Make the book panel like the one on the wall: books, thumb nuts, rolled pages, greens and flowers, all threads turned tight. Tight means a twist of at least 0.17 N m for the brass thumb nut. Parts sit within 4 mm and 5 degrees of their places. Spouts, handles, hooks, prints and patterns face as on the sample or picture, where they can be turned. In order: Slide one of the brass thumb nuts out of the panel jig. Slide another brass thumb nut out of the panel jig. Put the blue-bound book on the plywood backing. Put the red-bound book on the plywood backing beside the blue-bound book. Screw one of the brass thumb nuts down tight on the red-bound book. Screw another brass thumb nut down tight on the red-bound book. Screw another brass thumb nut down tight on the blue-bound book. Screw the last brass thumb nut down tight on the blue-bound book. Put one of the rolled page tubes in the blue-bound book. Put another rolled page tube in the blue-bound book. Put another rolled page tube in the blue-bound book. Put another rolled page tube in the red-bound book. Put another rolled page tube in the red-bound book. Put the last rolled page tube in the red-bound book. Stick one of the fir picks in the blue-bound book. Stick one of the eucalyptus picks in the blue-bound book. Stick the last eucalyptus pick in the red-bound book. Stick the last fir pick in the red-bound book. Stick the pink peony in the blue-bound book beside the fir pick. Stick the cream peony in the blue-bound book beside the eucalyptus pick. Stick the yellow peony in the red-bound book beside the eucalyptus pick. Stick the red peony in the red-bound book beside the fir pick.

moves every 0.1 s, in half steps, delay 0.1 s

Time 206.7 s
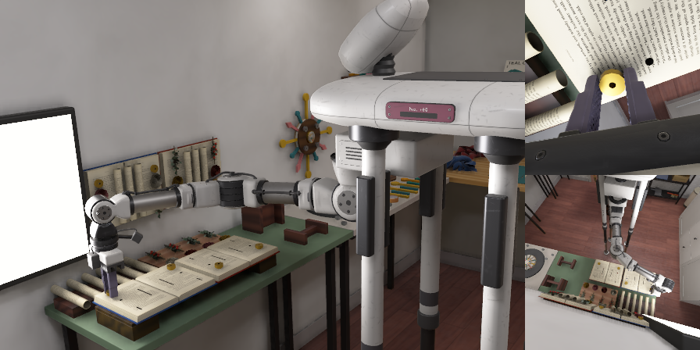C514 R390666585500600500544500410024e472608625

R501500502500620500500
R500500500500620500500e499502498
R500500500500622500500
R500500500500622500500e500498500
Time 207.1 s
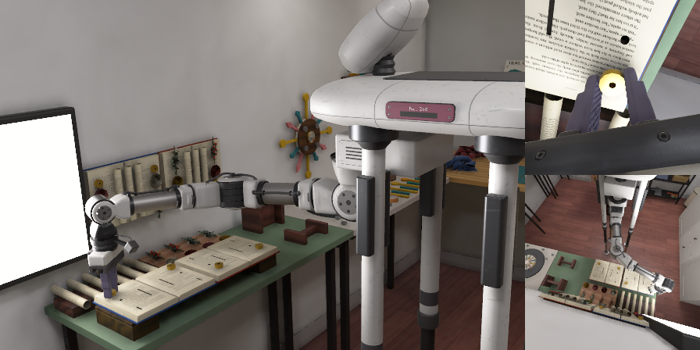C514 R390666585500600500474500404024e472609624

R501500502500622500500
R501500502500620500500
R500500500500620500500e503506500
R500500500500620500500
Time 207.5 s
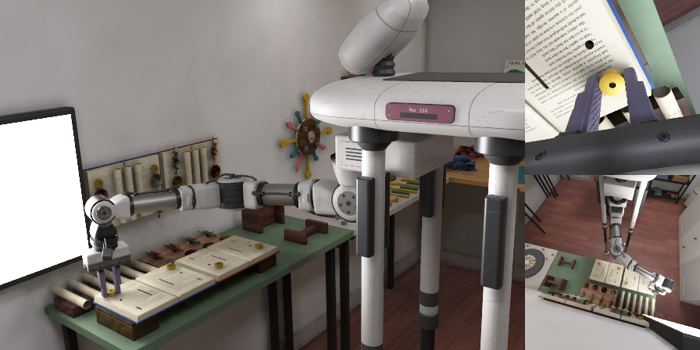C514 R390666585500600500407500464024e472610624

R500500500500622500500e499500498
R500500500500622500500
R501500502500622500500
R500500500500614500510e504506502
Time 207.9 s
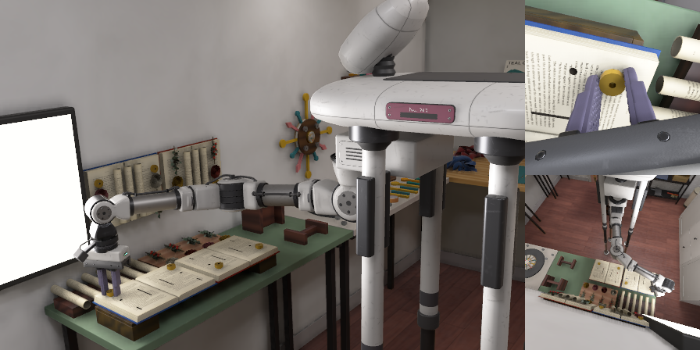C514 R390666585500600500407500536024e472610624

R500500500500574500506
R500500500500532500500
hold
hold
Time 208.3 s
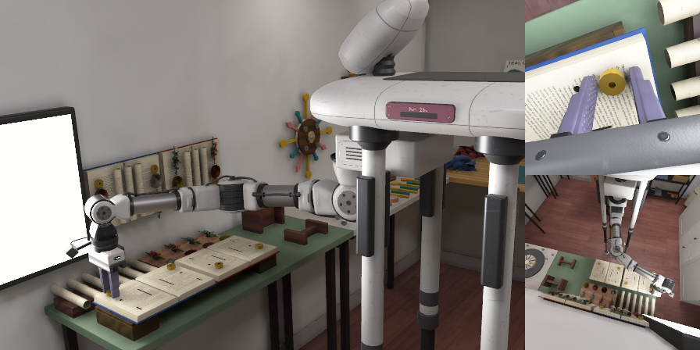C514 R390666585500600500431500572031e472611624

hold
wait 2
R500500500500454500500
R500500500500406500500
R500500500500380500500e498490501
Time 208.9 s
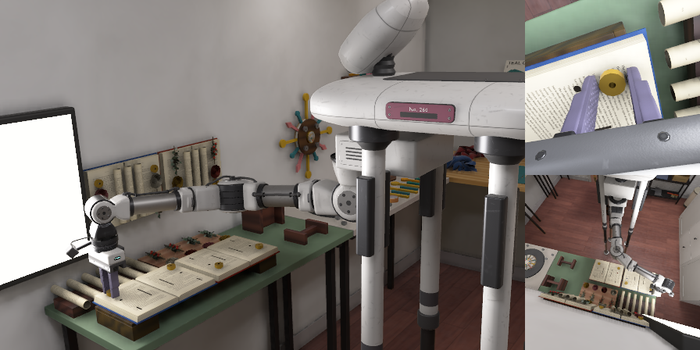C514 R390666585500600500424500565030e472611624

R500500500500380500500
R500500503500380500500
R500500500498378501500e500496503
R500500500500378500500
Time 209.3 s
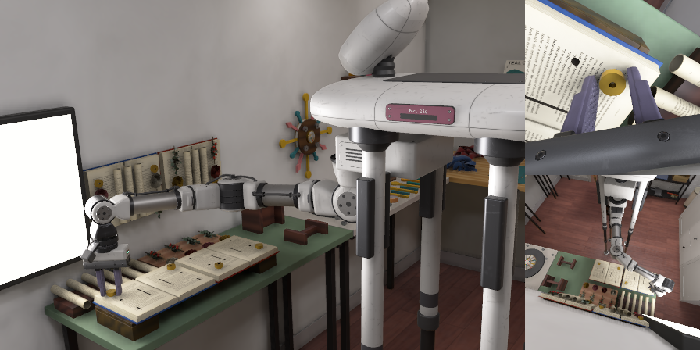C514 R390666585500600500401500489030e472610624

R500498500500378500500
R500500500500380500500e496494498
R500500500500380500500
R500500500500380500500
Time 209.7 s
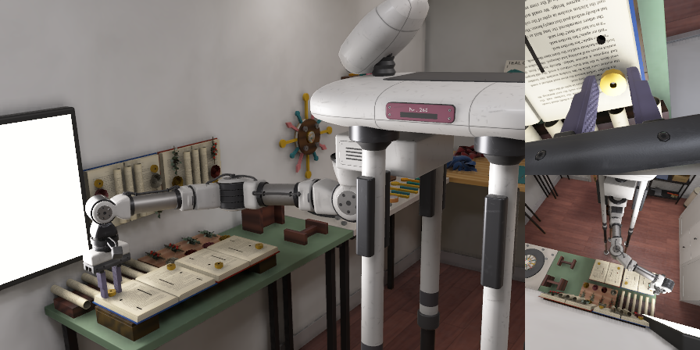C514 R391666585500600500442500419030e472609625

R502500499500378500500e501496502
R500502500500378500500
R500500500500378500500e501488502
R499502498500380500500
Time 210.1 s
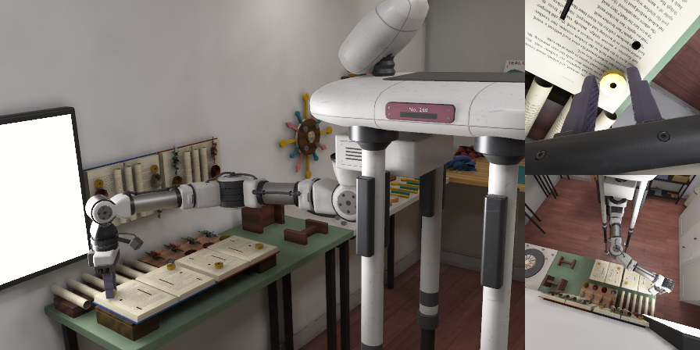C514 R391666585500600500521500402030e472608625

R499498498500380500500
R500498500500380500500e499498498
R500500500501378502500
R498500501501378502500e501494502
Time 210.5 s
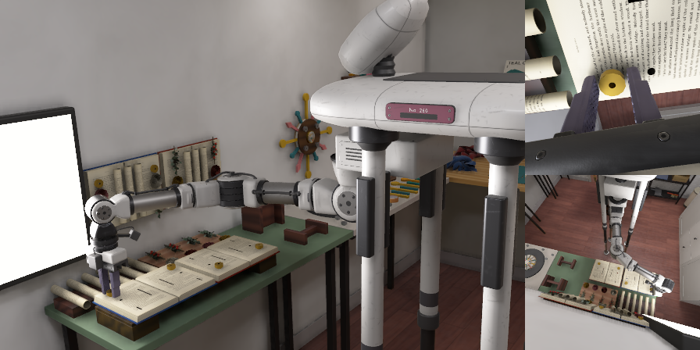C514 R391666585500600499586499450030e472608625

R500500500500378500500
R500500500500380500500
R502500499500380500500e501498502
R500500500500380500500
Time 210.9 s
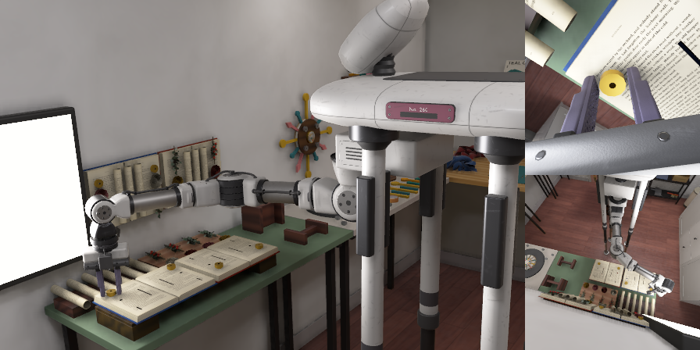C514 R390666585500600499595500530030e472608625

R498498501500378500500e499494498
R500502500500378500500
R500500500501378502500e503496503
R500500500500380500500
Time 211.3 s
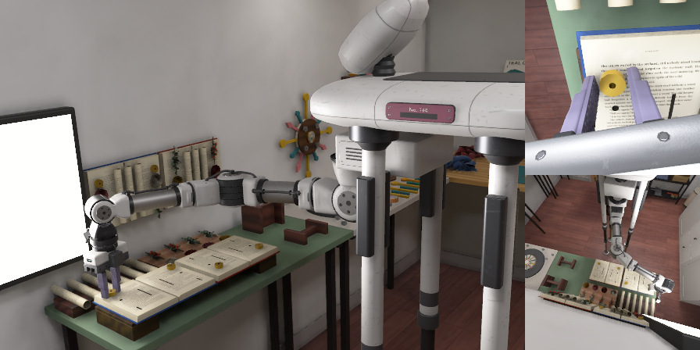C514 R390666585500600500532500595030e472607625

R500500500500388500490e501490502
R500502500500426500500
R500498500500468500500
R500498500
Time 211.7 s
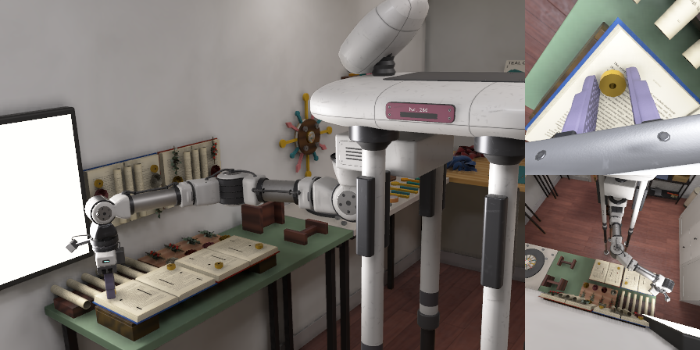C514 R390666585500600500469500595024e472606625

hold
R500498500500500500496
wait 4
R500496500
hold
hold
R500496500500546500500
R500496500500592500500
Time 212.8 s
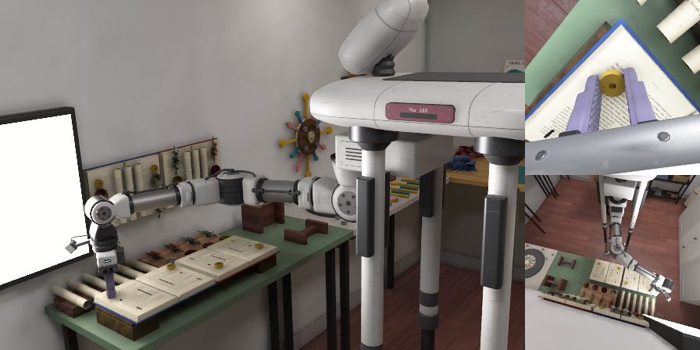C514 R390666585501600500470500595024e472606625

R500496500500620500500e500502500
R500496500500620500500
R500496500500622500500e501494502
R500496500500622500500
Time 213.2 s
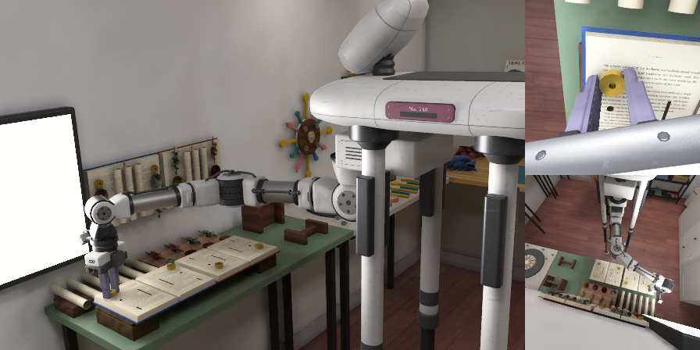C514 R390666585501600500547500588024e472607624

R500496500500622500500
R500496500500620500500e500504500
R500496500500620500500
R500496500500620500500e501494502
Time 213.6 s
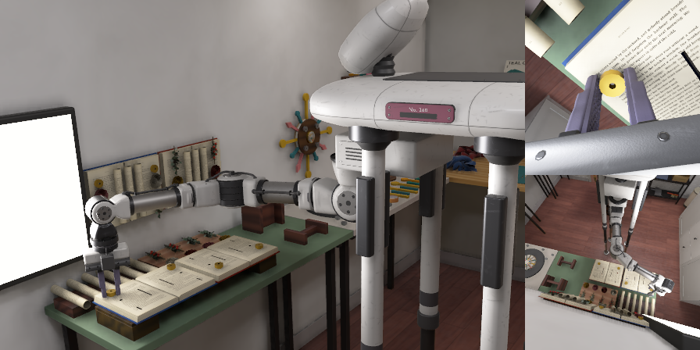C514 R390666585500600499597500524024e472607625

R500496500500622500500
R500496500500622500500
R500496500500620500500e500504500
R501496502500620500500
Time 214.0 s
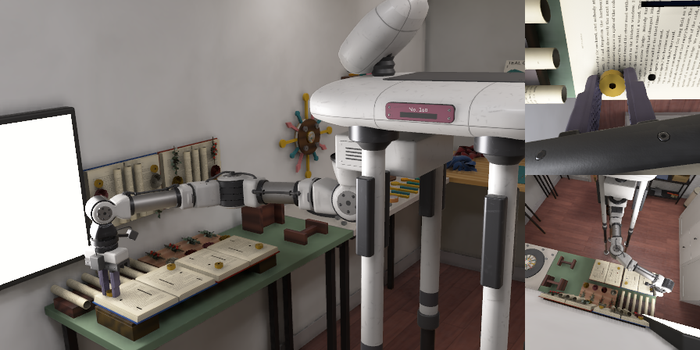C514 R390666585500600499577500436024e472608625

R501496502500622500500e496498498
R500496500500622500500
R500496500500620500500
R500496500500620500500e499498498
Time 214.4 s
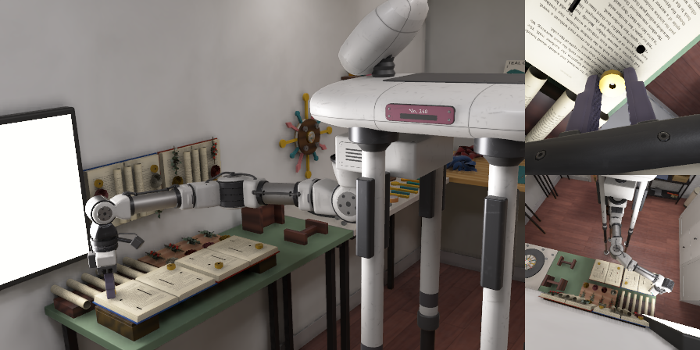C514 R390666585500600500515500401024e472608625

R501496502500622500500
R501496502500622500500
R501496502500622500500e499504498
R500496500500620500500
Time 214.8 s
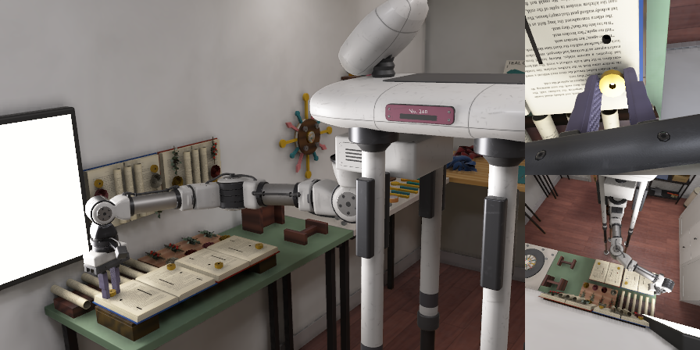C514 R390666585500600500437500422024e472609625

R500496500500620500500e503500500
R501496502500620500500
R501496502500622500500e501500502
R501496502500622500500
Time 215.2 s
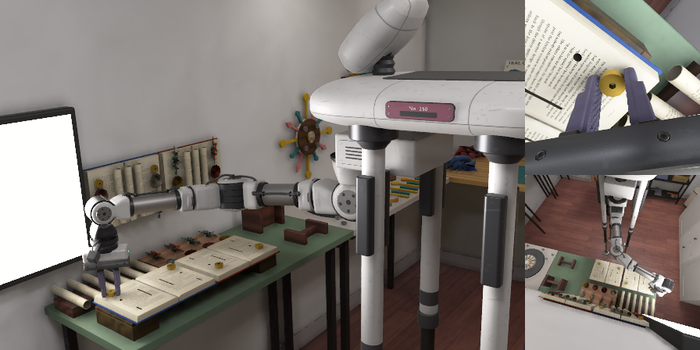C514 R390666585500600500400500494024e472610624

R501496502500622500500
R501496502500614500510e501502502
R501496502500574500506
R501496502500532500500
